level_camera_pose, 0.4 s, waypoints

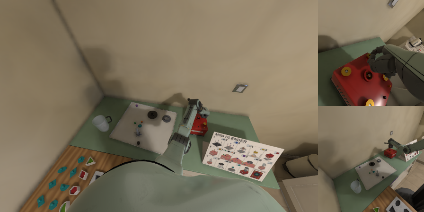R 375 808 563, 0 100 0, 98 0 21, 0, tips 42 93 114, 38 134 144, 7 48 77, -13 45 71. Base. Head -29 49. Camera 952, 0 76 65, 100 0 0
R594702391500600500598500521000t500500500i500500500m500500500r500500500 B500500500 E500500

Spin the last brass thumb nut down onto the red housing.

R585702393500600500598500521000i498498501
